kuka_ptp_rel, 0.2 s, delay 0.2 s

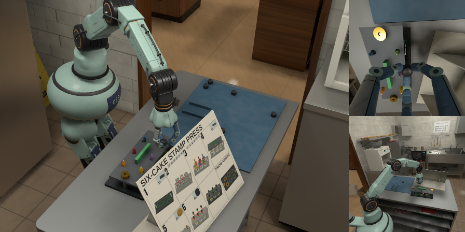R joints 42 41 69 5 65 -3, 455 -410 126, 1 0 -100, 75 -66 1, 20, tips 0 -18 146, 16 9 146, -15 9 146. Torso joints 303. Base. Camera 859 -1611 1211, -23 76 -61, 95 31 2

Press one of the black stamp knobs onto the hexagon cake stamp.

PTP_REL {A1 3.05, A2 3.62, A3 -7.16, A4 0.07, A5 3.63, A6 -6.75}
GRIP(5.2)
